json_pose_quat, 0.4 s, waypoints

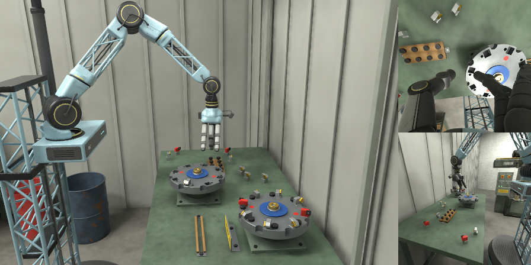R 699 124 1056, -1 -6 -100, -13 -99 6, 40, tips 0 -33 176, 30 122 160, 0 31 178, -30 125 157. Base. Camera 631 -1371 1595, 0 95 -31, 100 -1 -3
{"arm": {"position": [0.699, 0.124, 1.056], "rotation": [0.032, 0.997, -0.065, -0.005], "gripper": 0.040, "thumb": [0.000, -0.033, 0.176], "index": [0.030, 0.122, 0.160], "middle": [0.000, 0.031, 0.178], "ring": [-0.030, 0.125, 0.157]}, "base": [0.000, 0.000, 0.000]}

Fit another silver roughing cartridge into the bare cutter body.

{"arm": {"position": [0.761, 0.247, 1.014], "rotation": [0.041, 0.999, -0.004, 0.002], "gripper": 0.041, "thumb": [0.000, -0.033, 0.175], "index": [0.030, 0.125, 0.157], "middle": [0.000, 0.030, 0.178]}}
